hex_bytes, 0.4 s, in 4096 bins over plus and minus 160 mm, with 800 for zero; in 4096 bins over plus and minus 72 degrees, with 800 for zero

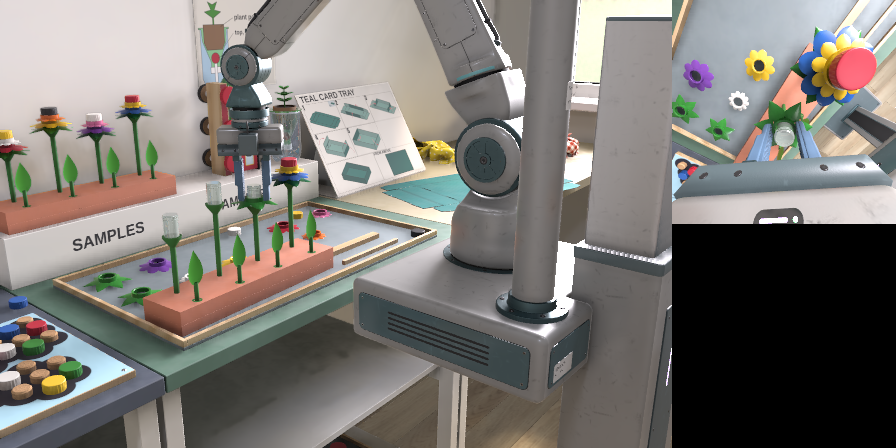R -151 312 1187, 1 100 0, 100 -1 0, 33. Base. Camera 1267, 0 30 95, 100 1 0

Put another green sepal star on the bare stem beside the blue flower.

80580183E800800800B8C800800800
